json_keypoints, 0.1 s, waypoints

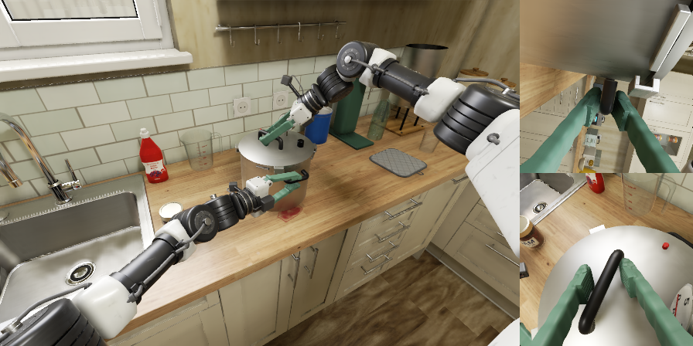R 778 -375 237, 46 55 -70, 76 -64 0, 33. L 627 -385 160, 18 -98 -7, 1 -7 100, 13. Camera 178 -39 590, 72 -37 -59, -46 -89 0
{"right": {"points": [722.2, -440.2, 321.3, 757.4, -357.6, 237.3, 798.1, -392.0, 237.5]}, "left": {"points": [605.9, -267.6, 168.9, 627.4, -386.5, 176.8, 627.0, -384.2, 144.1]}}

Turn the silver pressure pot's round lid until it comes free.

{"right": {"points": [731.5, -455.9, 303.1, 748.5, -369.0, 218.6, 791.0, -390.6, 218.4]}, "left": {"points": [609.2, -264.8, 169.0, 630.5, -383.4, 170.5, 630.3, -382.0, 150.5]}}
